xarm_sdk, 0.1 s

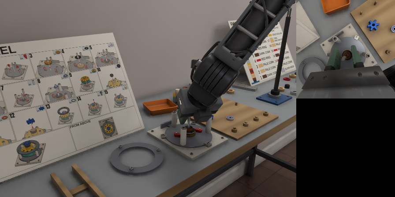R 455 264 819, 56 -30 -77, -47 -88 0, 31. Base. Camera 57 778 1119, 68 -63 -36, -68 -73 -1
arm.set_servo_cartesian([454.8, 263.8, 819.2, -179.9, -39.8, -28.4])
arm.set_gripper_position(284)
base.move(0.0, 0.0, 0.0)

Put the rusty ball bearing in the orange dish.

arm.set_servo_cartesian([454.9, 263.8, 816.7, -179.8, -39.8, -28.5])
